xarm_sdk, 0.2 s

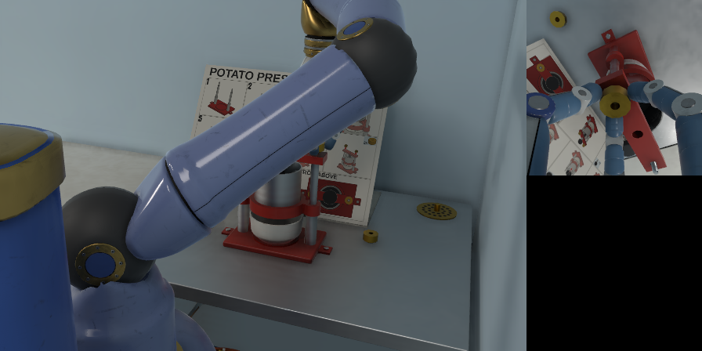R 492 -195 206, 0 0 -100, -40 92 0, 27, tips 0 -22 147, 20 11 147, -17 10 147. Base. Camera -443 -235 510, 92 13 -37, 15 -99 3
arm.set_servo_cartesian([492.1, -195.5, 206.0, -179.9, -0.1, -156.2])
arm.set_gripper_position(161)
arm.move_thumb(0.0, -21.8, 146.9)
arm.move_index(20.2, 11.2, 146.9)
arm.move_middle(-16.7, 9.7, 146.9)
base.move(0.0, 0.0, 0.0)

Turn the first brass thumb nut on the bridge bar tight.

arm.set_servo_cartesian([492.2, -195.5, 205.8, -179.9, -0.1, -181.7])
arm.set_gripper_position(57)
arm.move_thumb(0.0, -10.8, 142.9)
arm.move_index(7.2, 4.2, 140.9)
arm.move_middle(-6.7, 3.7, 140.9)
base.move(0.1, -0.1, 0.0)
